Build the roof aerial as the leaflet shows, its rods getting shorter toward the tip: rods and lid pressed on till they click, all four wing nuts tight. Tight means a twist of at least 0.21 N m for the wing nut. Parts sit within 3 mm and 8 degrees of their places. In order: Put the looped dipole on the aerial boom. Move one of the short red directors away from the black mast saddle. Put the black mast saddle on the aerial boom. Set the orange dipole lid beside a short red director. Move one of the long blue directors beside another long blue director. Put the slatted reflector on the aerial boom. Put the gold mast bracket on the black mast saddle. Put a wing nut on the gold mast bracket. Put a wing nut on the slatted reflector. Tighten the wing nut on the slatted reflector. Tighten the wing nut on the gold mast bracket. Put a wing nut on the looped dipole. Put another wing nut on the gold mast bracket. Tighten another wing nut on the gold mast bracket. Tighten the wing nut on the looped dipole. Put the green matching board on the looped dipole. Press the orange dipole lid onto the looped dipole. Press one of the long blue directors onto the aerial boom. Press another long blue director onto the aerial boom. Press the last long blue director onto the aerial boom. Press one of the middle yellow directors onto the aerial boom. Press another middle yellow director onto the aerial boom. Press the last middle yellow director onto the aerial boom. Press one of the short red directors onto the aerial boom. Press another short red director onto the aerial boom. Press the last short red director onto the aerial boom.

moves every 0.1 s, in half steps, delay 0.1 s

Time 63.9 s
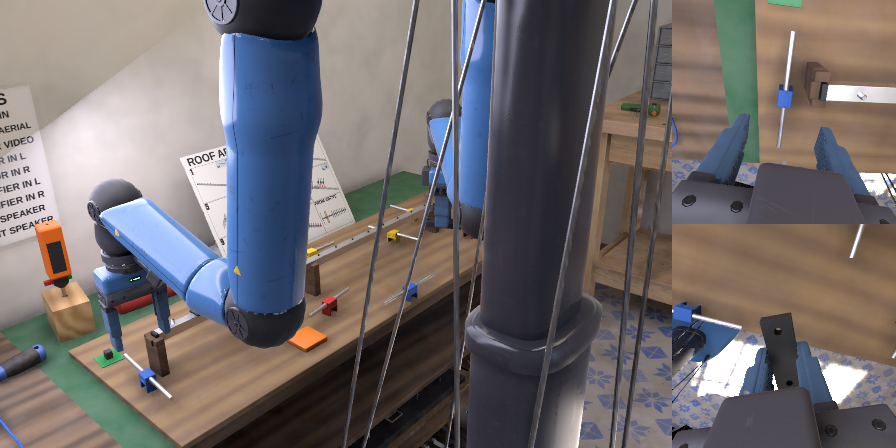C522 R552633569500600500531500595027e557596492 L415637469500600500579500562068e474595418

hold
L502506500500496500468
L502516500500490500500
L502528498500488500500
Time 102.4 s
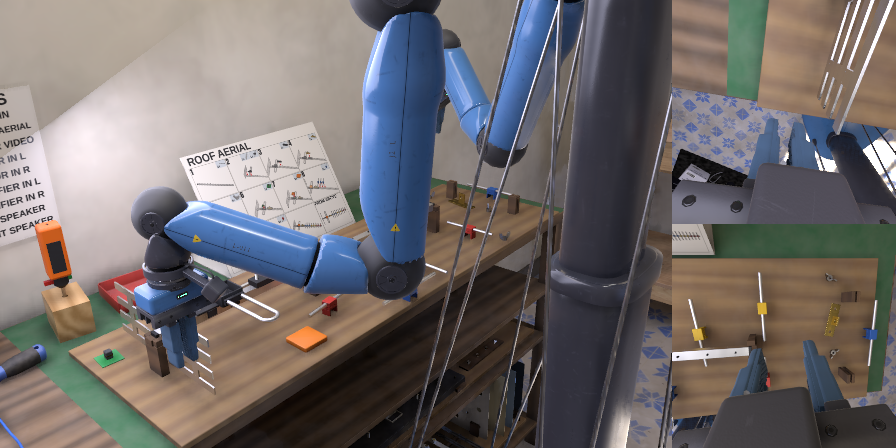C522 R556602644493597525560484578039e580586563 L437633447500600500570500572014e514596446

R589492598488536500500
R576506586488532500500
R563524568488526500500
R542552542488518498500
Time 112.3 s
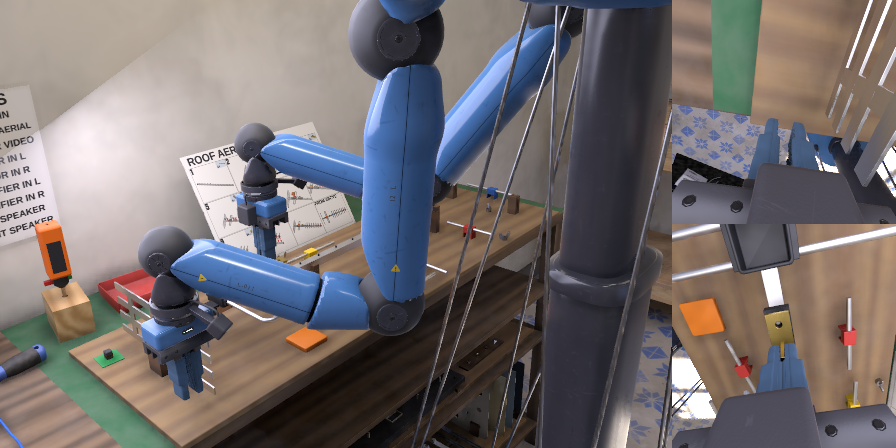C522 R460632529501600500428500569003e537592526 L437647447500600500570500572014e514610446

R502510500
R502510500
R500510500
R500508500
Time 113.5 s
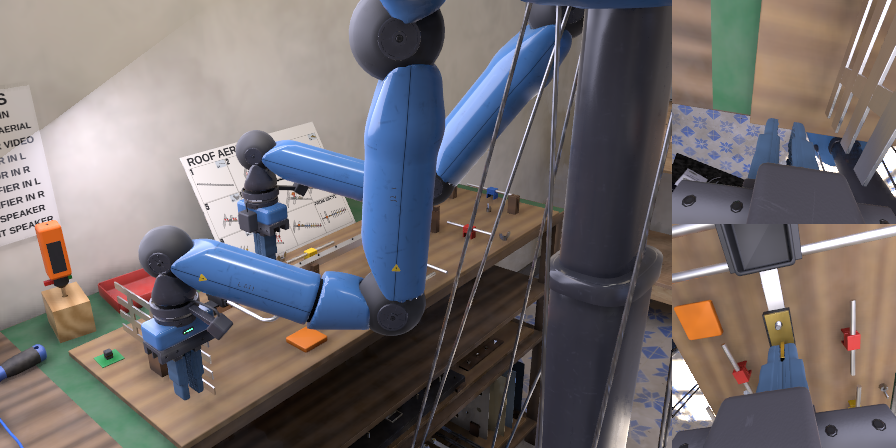C522 R460635529500600500428500569003e538593526 L437647447500600500570500572014e514610446

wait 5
R500500500500500500516
hold
hold
hold
hold
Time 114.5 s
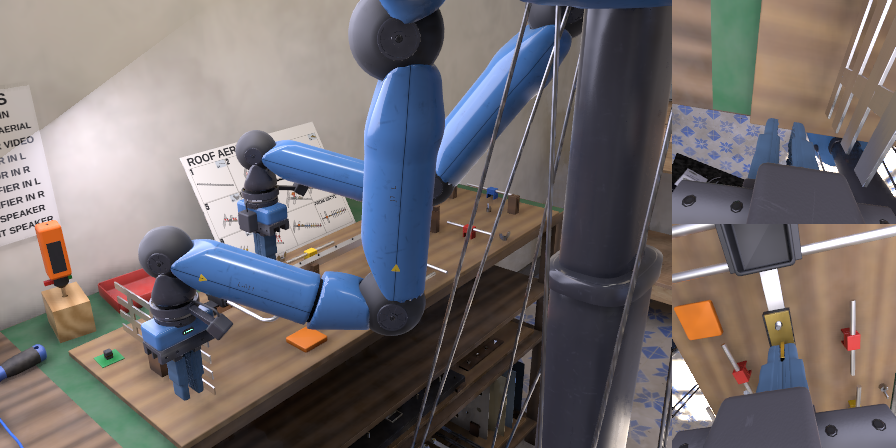C522 R460635529500600500428500569006e538593526 L437648447500600500570500572014e514610446

hold
R500496500500500502500 L502498498
R498484500500500510500 L510496490500500502500
R498468502501500518500 L520494481499500504500
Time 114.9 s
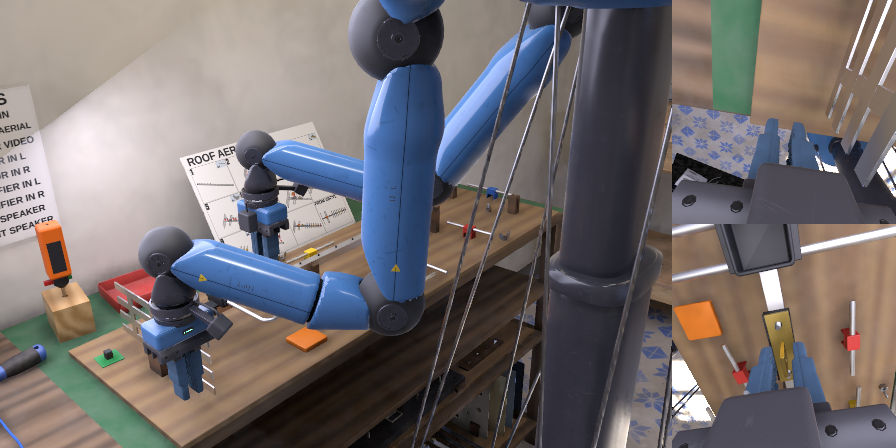C522 R460635529500600500428500569019e538593526 L437647447500600500570500572014e514610446

R499442504501500518500 L531494471
R506426515502502514500 L541494464
R520440540502506513500 L541498462
R533470567502510511500 L536502468
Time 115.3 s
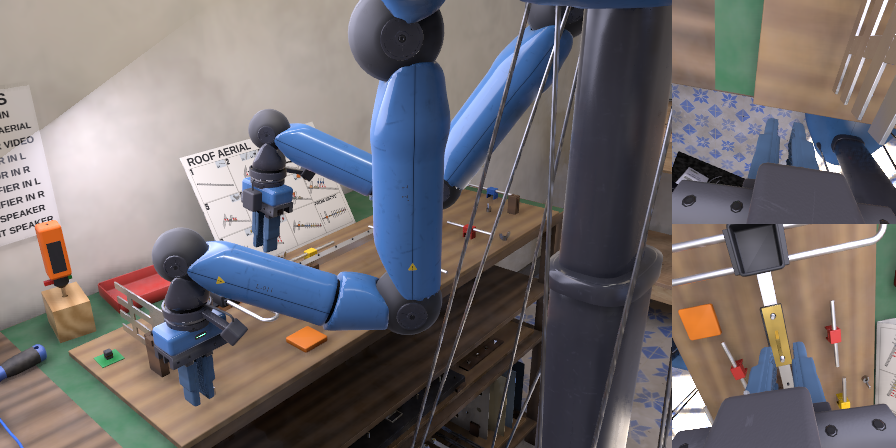C522 R459623530487599501429490570019e541595526 L444646441499600500570501572014e521610446

R548500589503512507500 L524504480500500498500
R557518603502514502500 L512506490
R559522608502514498500 L505506497500500498500
R559522608503514496500
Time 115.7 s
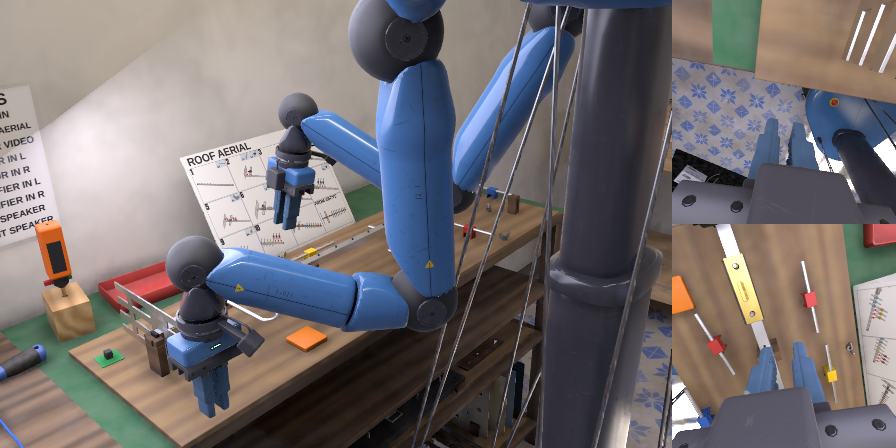C522 R469621548481598504436485576019e550600532 L449647436499600500570500571014e526609447

R559522606501514494500
R561524604501514492500
R561522604501516492500
R561522606499516492500
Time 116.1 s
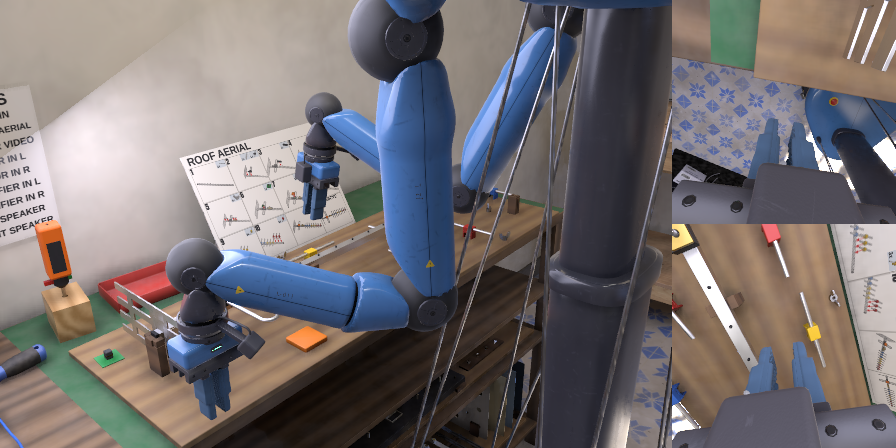C522 R483626572485599506444487582019e557602539 L449648436500600500570500572014e526609447

R561522606497514491500
R561522604496514489500
R561522604496514489500
R561522604494514489500
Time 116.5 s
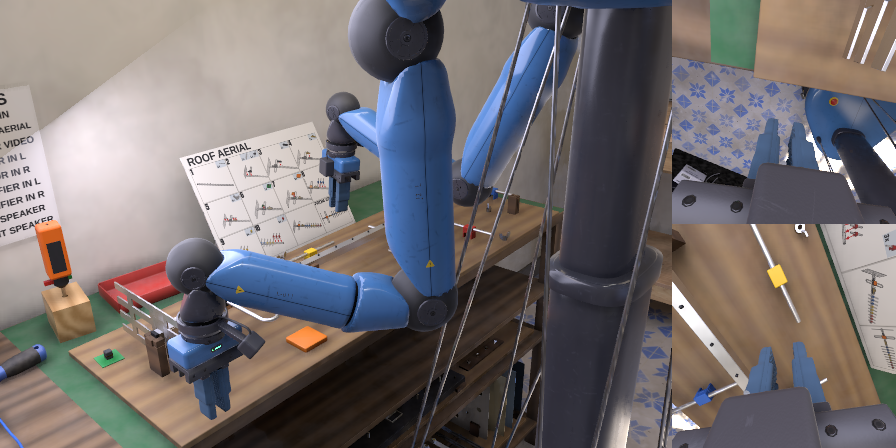C522 R496632595493600505453492588019e560601547 L449648436500600500570500572014e526609447

R561522604493514491500
R559520604495514493500
R559520604499514496500
R559520604500514498500
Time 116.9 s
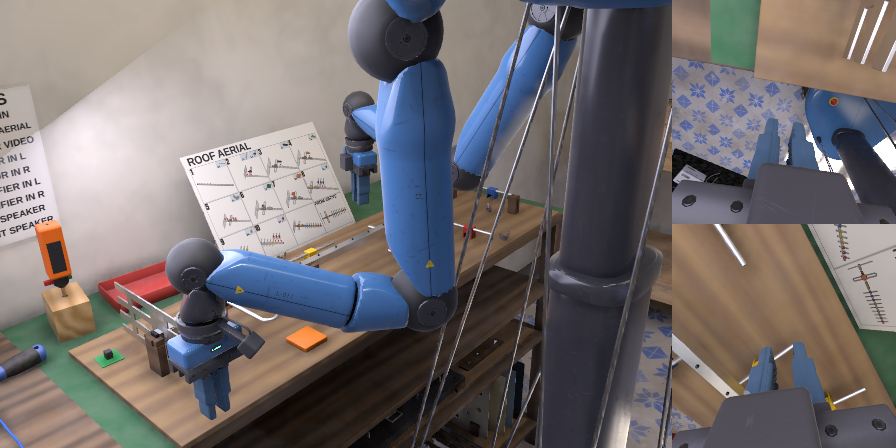C522 R510637618499600500463500593019e561597560 L449648436500600500570500572014e526609447

R559520606502516500500
R555520603502514500500
R549524592502512500500
R540526576502510500500
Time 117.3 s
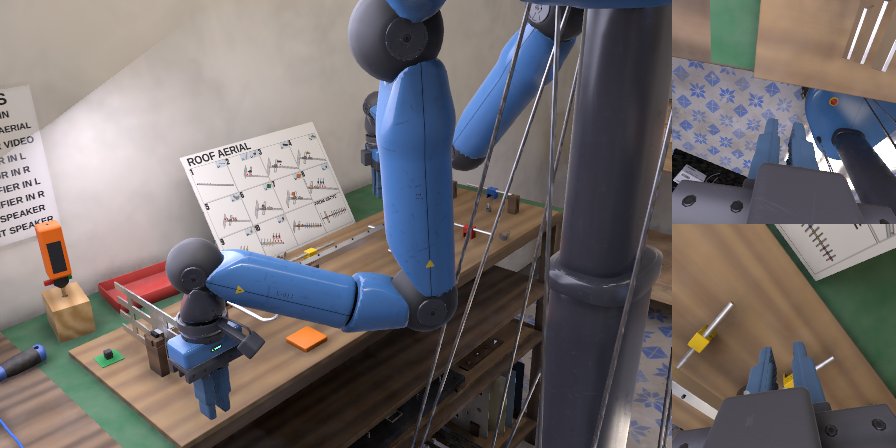C522 R523642641500600499473501596019e563590573 L449648436500600500570500572014e526609447

R524526547502506498500
R510520522502504498500
R503510507
hold
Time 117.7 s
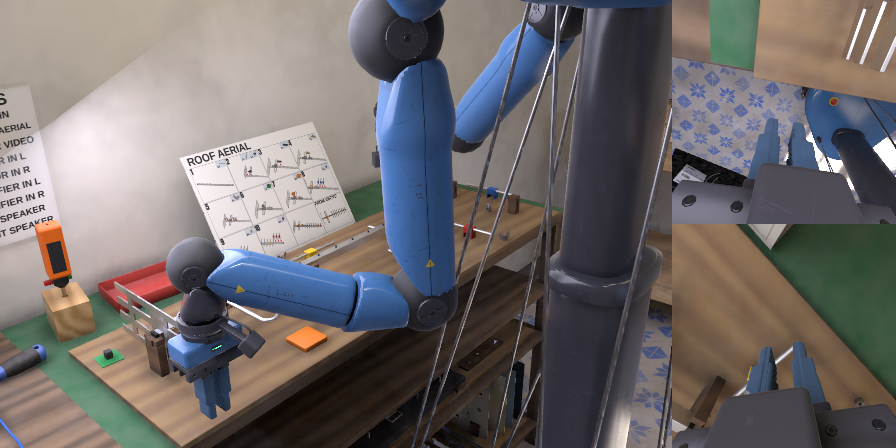C522 R529647653501600499478501598019e564584581 L449648436500600500570500572014e526609447

hold
hold
B500499500
B500493500
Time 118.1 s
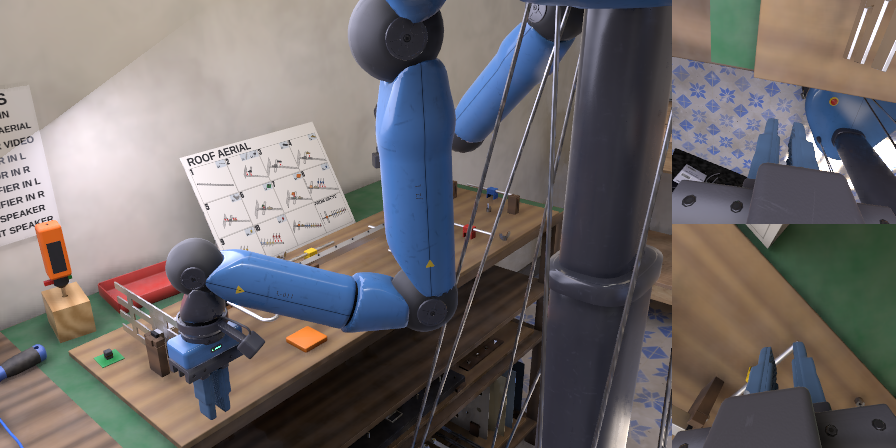C522 R530648653501600500479500598019e564584581 L449648436500600500570500572014e526609447

B500482500
B500469500
B500460500
B500453500
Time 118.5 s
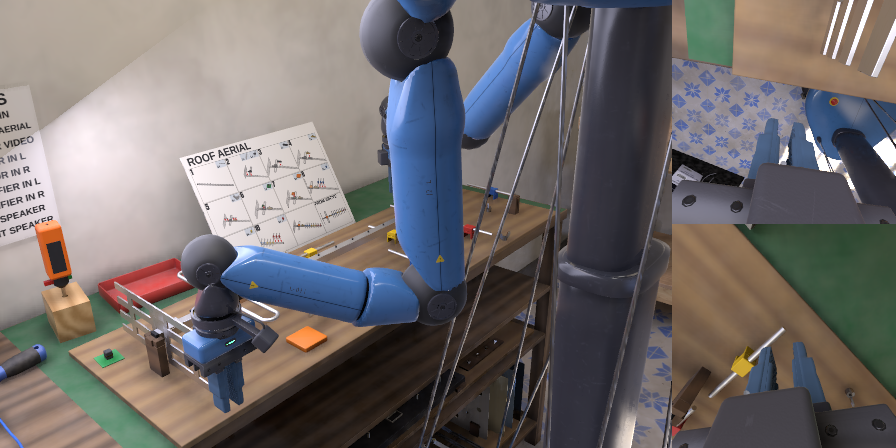C522 R535647659501600501479500598019e569584586 L455648442500600501570499572014e531609453

B500449500
B501449500
B501453501
B500459501
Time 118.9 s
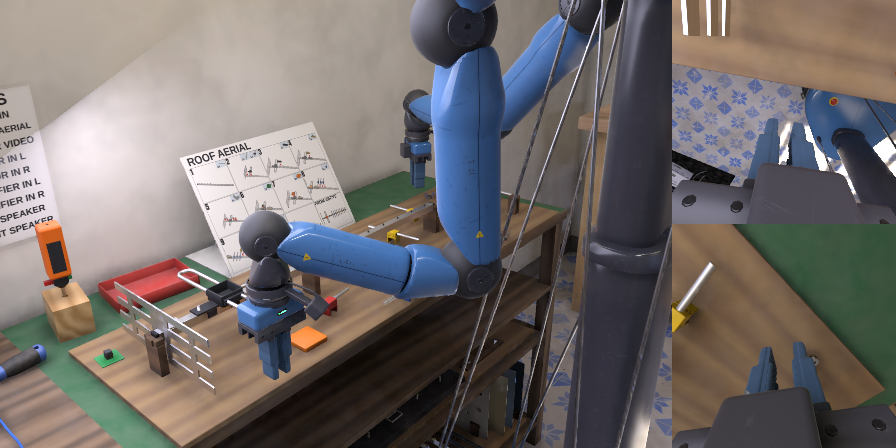C522 R552648677500600500479500598019e584584602 L472647460500600500570500572014e546609469

B500468500
B500478500
B500489500
hold
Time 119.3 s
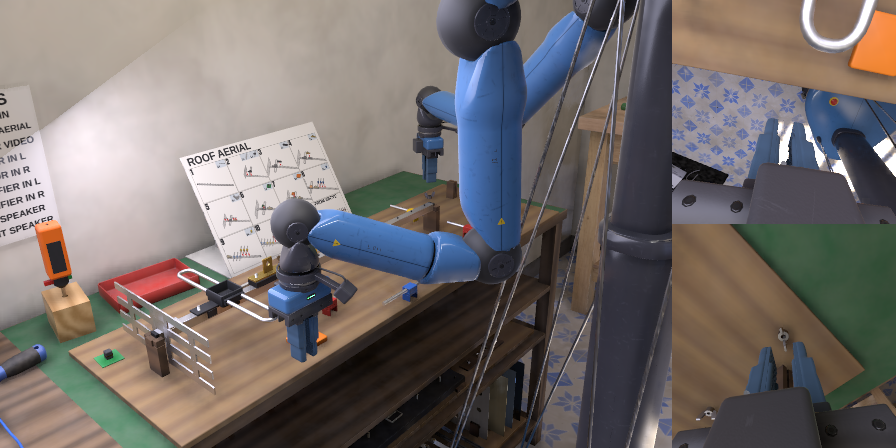C522 R560648686500600500479500598019e594584613 L481647469500600500570500572014e556609479

hold
hold
hold
hold
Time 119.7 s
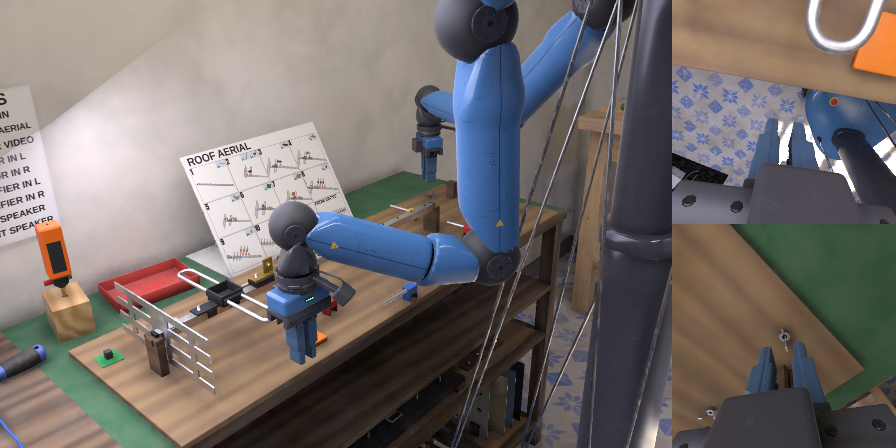C522 R559647685501600500479500598019e594584614 L480648468500600501570500572014e557609480

R504508503
R504514501500498500500
R502522500500496500500
R502530500
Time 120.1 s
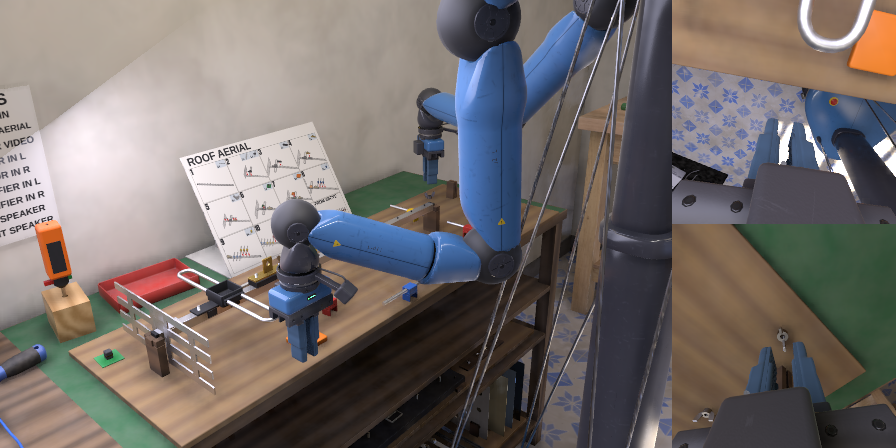C522 R561650686501600500478500597019e594584614 L480647469500600500570500572014e557609480

R502536500
R502536500500498502500
R502528500
R500516500500500500500
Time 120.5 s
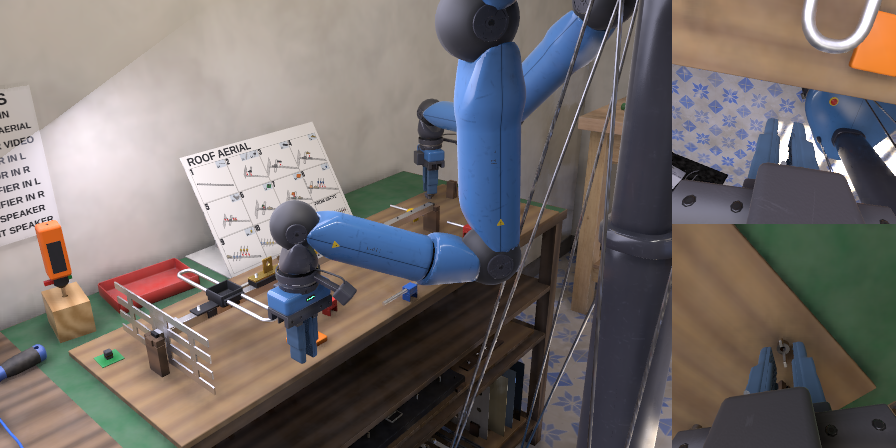C522 R561658686500600500476500597019e594583615 L480648469500600500570500572014e557609480

R498506500
hold
hold
hold
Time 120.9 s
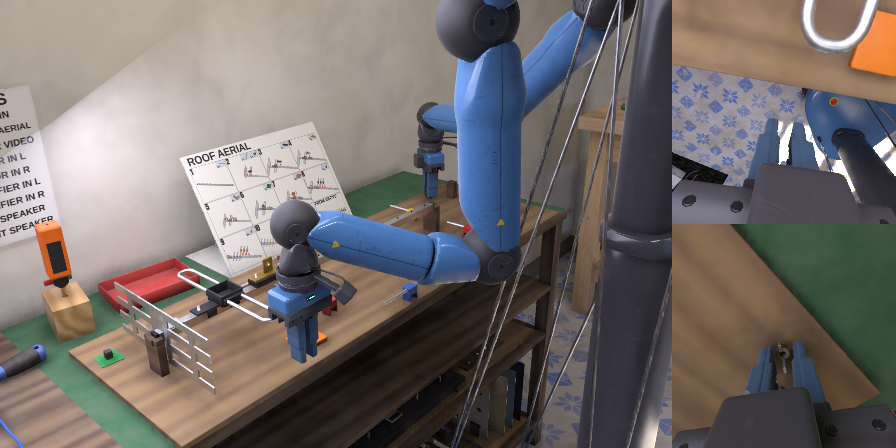C522 R561659686500600500476500597019e594582616 L480648469500600500570500572014e557609480

R502500500500500500480 L500500500500500500506
hold
hold
hold
hold
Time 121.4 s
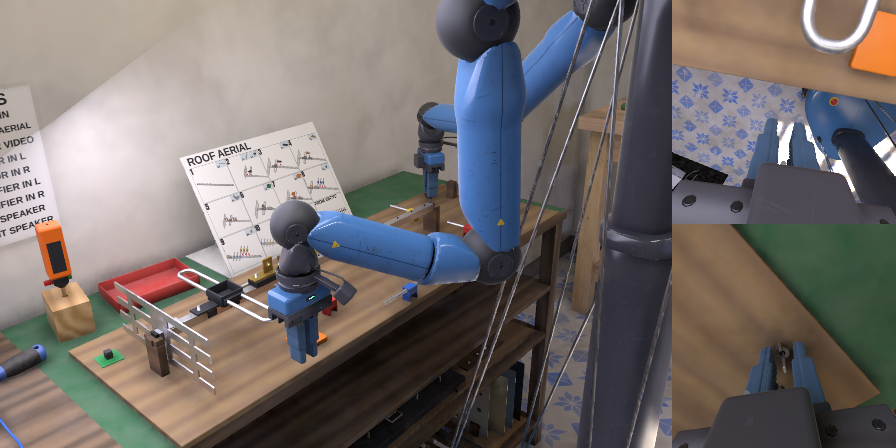C522 R561659686500600500476500597019e594582616 L480648469500600500570500572020e556609480

hold
L500496500500500502500
R500492498 L496486501499502508500
R501482496 L489476506498502514500
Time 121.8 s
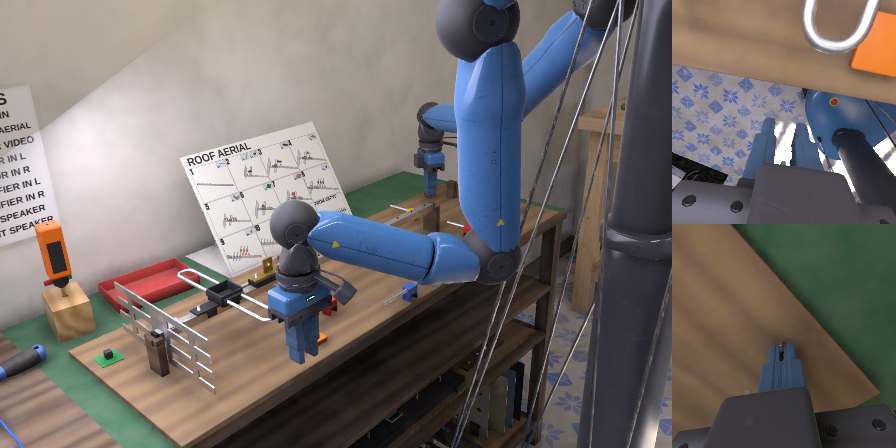C522 R561659686500600500476500597002e594582616 L480647469499600500570500572020e557609480

R508470491 L473464518497506516500
R518460481 L454456531500514514500
R536458466502500500500 L433452547500520514500
R554462448 L418450563500526514500
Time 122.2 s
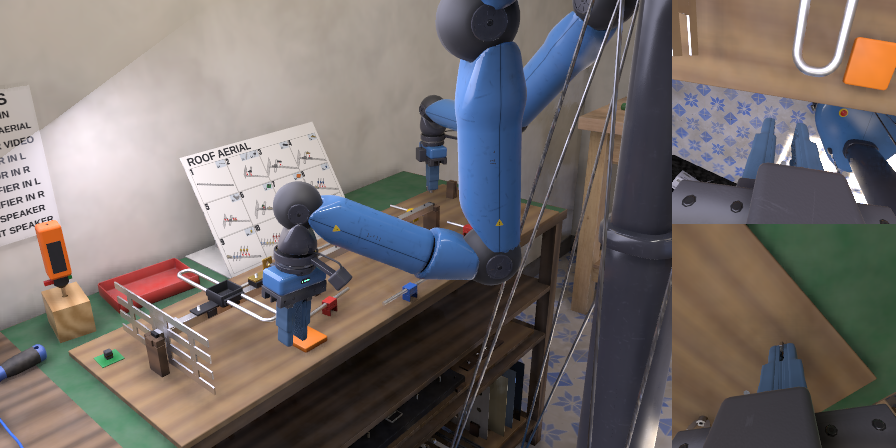C522 R563653684500600500476500597002e596587611 L474640473488599499573509567020e555610479

R572474433 L415452579500530512500
R589484422500500500500 L420456590502530513500
R595492417502500500500 L428458601502530513500
R598494415 L439458609502530511500
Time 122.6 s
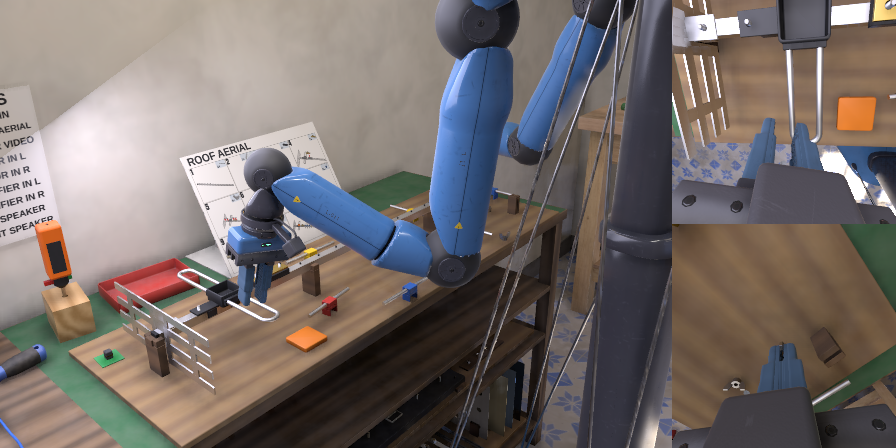C522 R578647670499600502476498597002e607600595 L456630489479598502585517550020e538609479

R598494413500500498500 L450458615503532509500
R596494415502500498500 L460460617503532509500
R591498418 L469462621503530509500
R584502425498500500500 L479462624503528507500
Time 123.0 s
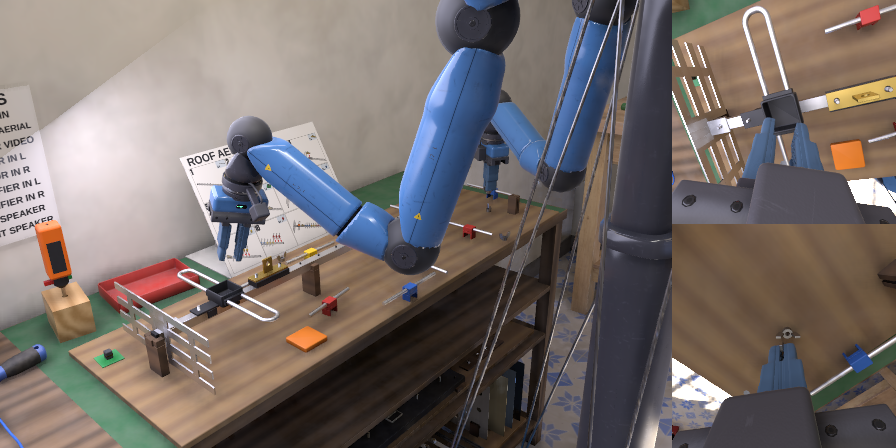C522 R599645651499600504476496597002e617608574 L444620515473596509593523529020e524606487

R569506439496500499500 L488462626503528505500
R553510454494500497500 L499462626501528504500
R533512473494500497500 L509462625502528502500
R516512489494500499500 L517464625502528500500
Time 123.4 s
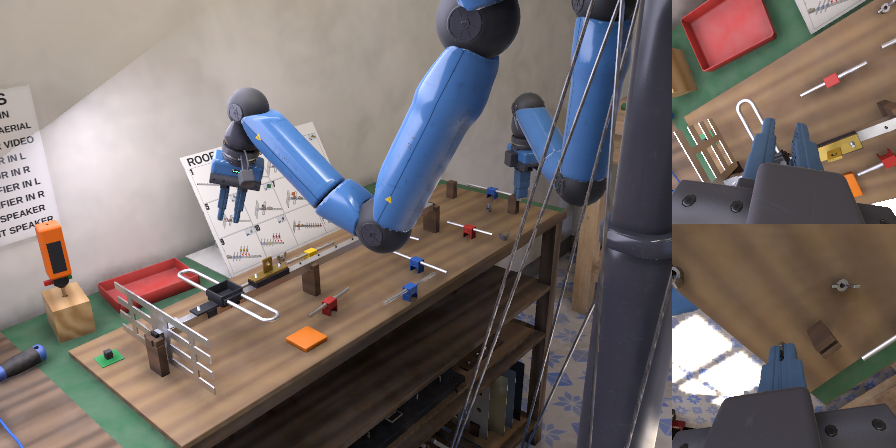C522 R614646637500600502476498597002e621610560 L441612542472595516596527509020e514601499

R505508497 L528464622500528500500
L538464618500528500500
L546468611500528500500
L551476602500526500500
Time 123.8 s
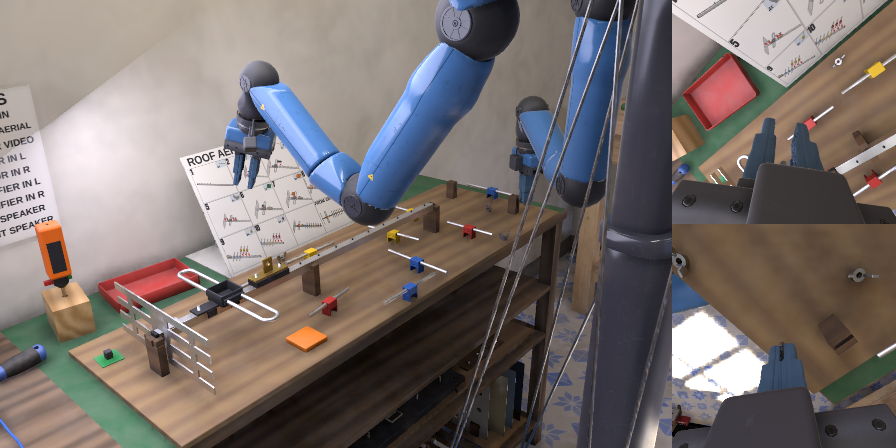C522 R616647636500600500476500597002e621610559 L447604570476595521596527488020e510594513

L549498583496520497500
L538522561493516493500
L524552537491510492500
L513576518491506492500
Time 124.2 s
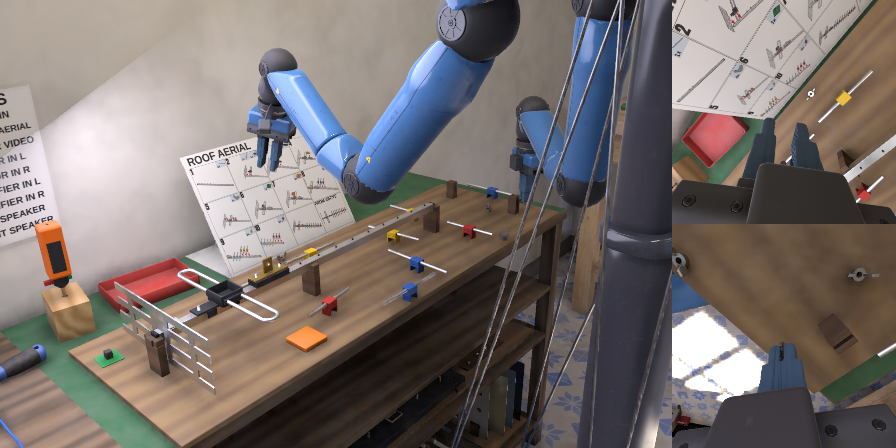C522 R616647636500600500476500597002e621610559 L457604588482596521593524472020e511589523

L508594503490502490500
L505600497490500490500
L503602496491500492500
L503598496491500492500
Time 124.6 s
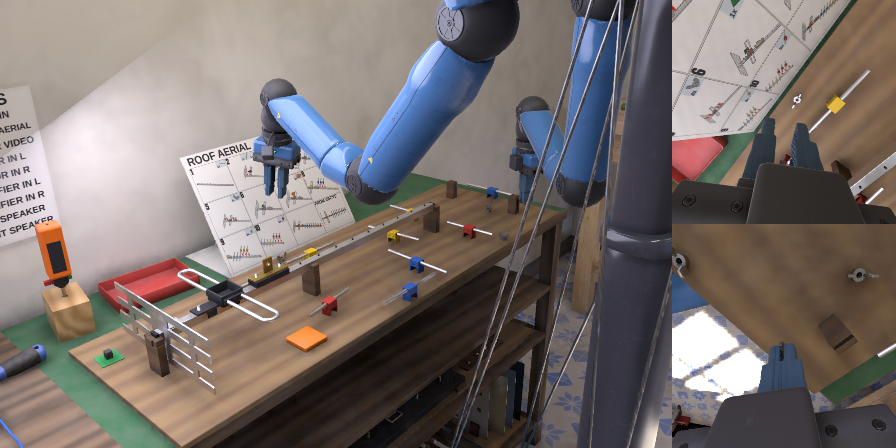C522 R616647636500600500476500597002e621610559 L459623591489598514594515468020e513590523

L503588496491500492500
L501572496489500492500
L503552496487500492500
L503532496489500492500
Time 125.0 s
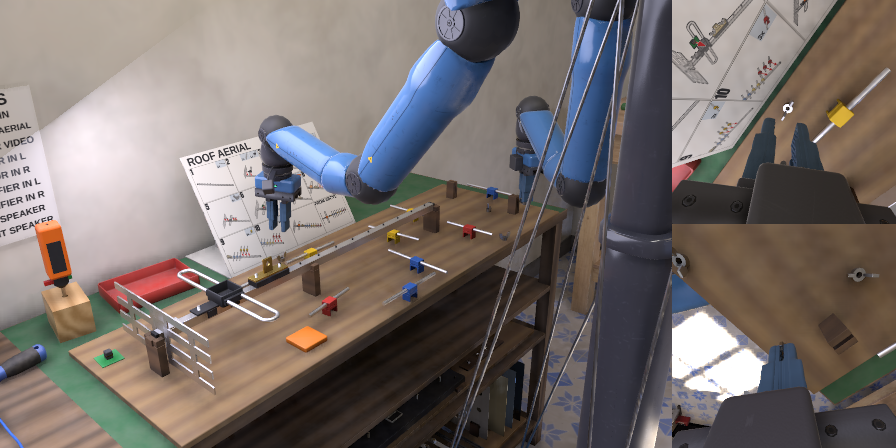C522 R616647636500600500476500597002e621610559 L460643590495600506594506467020e512589524

L502514498493500495500
hold
hold
hold
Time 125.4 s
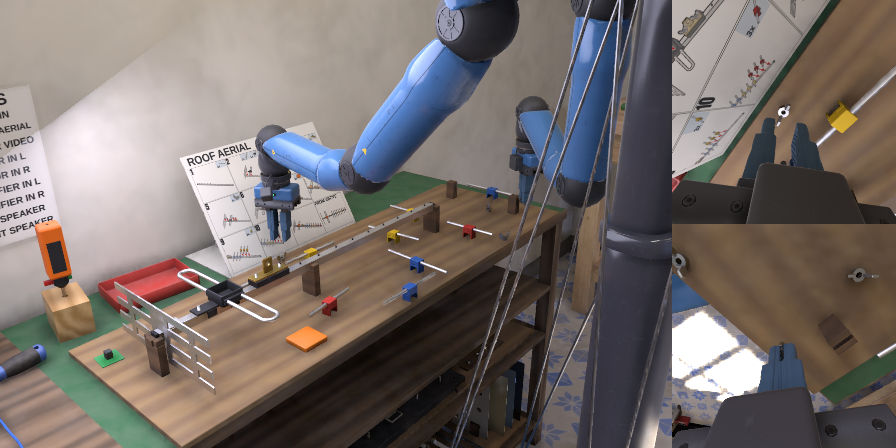C522 R616647636500600500476500597002e621610559 L460648590500600500595500467020e510586527

hold
hold
L498500498
hold
hold
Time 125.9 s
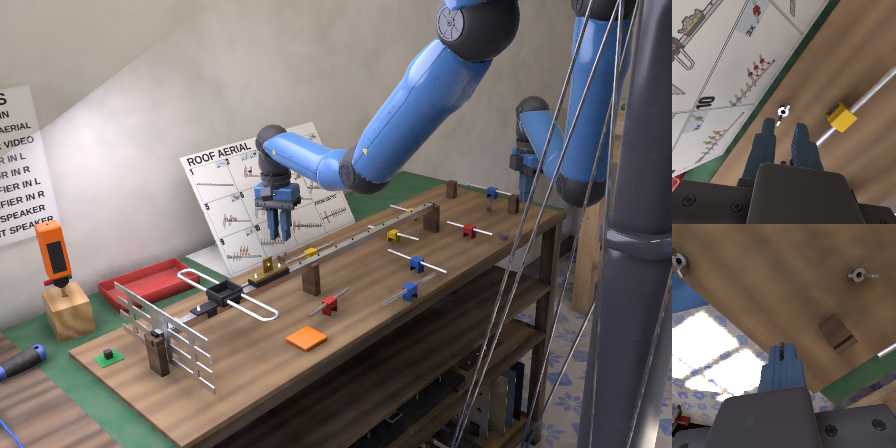C522 R616647636500600500476500597002e621610559 L460648589499600500594500467020e510586527

hold
L500498500500510500500
L500500500500520498500
L500500500500528498500
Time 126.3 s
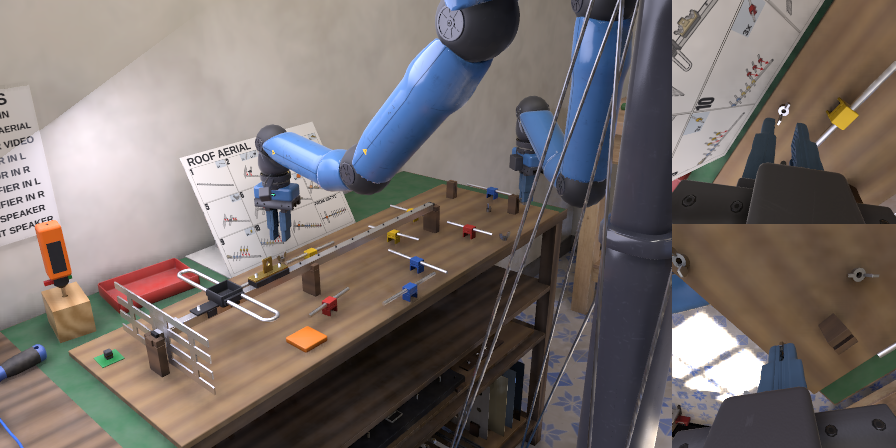C522 R616647636500600500476500597002e621610559 L460647589500600500593500462020e510586527

L498502498500530500500
L498510498500528500500
L500520500500524500500
L500534500502514500500
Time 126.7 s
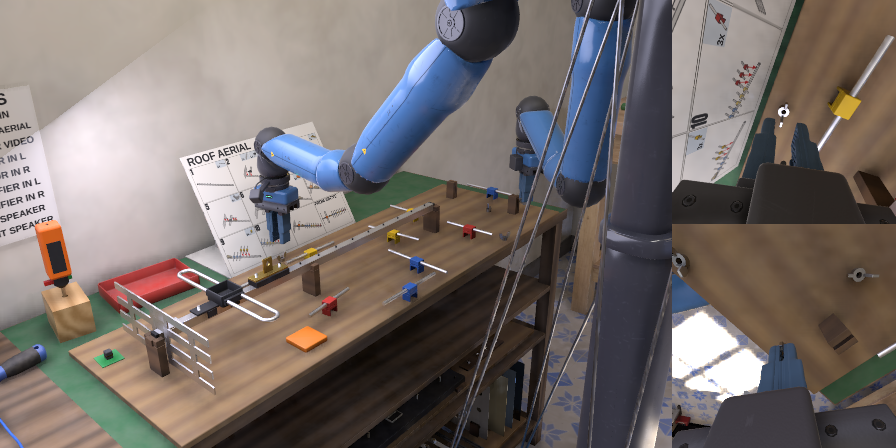C522 R616647636500600500476500597002e621610559 L460649589500600500582499443020e509586527

L500546500
L500540500500500500500
L500526500
hold
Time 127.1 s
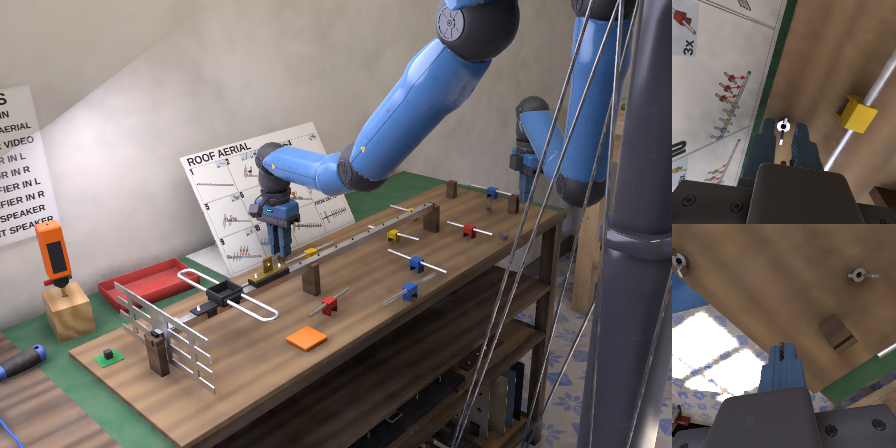C522 R616647636500600500476500597002e621610559 L460658589500600500580500440020e509585527

hold
hold
hold
L500500500500500500480
hold
